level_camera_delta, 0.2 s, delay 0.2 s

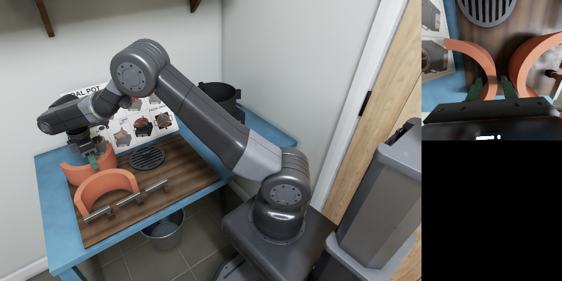R -447 607 652, 0 100 0, 62 0 -79, 42. Base. Camera 1473, -2 62 78, 100 3 0

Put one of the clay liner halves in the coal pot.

R500500500500500500458 B500500500
